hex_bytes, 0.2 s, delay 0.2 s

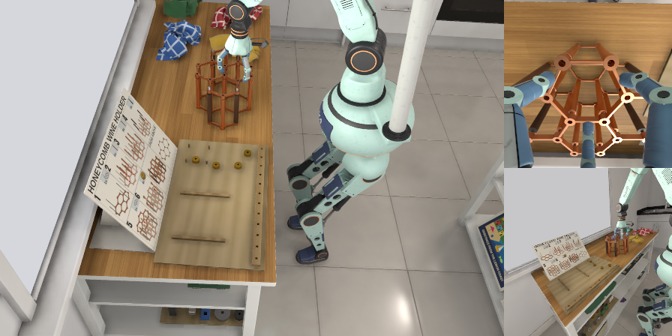R 6 1025 1377, 0 100 1, -50 1 -87, 94, tips 0 -56 147, 46 27 146, -47 28 147. Base. Camera 1189, 4 75 66, 100 -6 0

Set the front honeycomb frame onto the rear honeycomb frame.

801803840800800800710800800800800800800800800800800800800
